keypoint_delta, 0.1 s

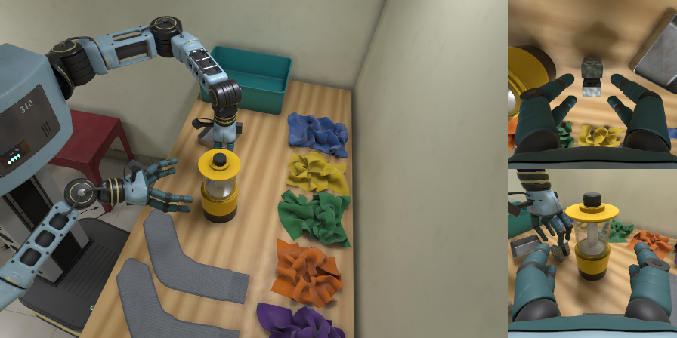R -139 683 529, 89 26 38, 40 0 -92, 112, tips 19 -66 131, 19 66 131, -19 66 131, -19 -66 131. L -32 752 712, 1 100 0, 3 0 100, 49, tips 19 33 131, 19 -33 131, -19 -33 131, -19 32 131. Base. Camera 847, 6 75 66, 100 -8 0

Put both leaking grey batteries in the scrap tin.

R500500500t500499500i500501500m500499500r500500500 L501505499499500496499500505t500501500i500500500m500500500r500501500 B500500500
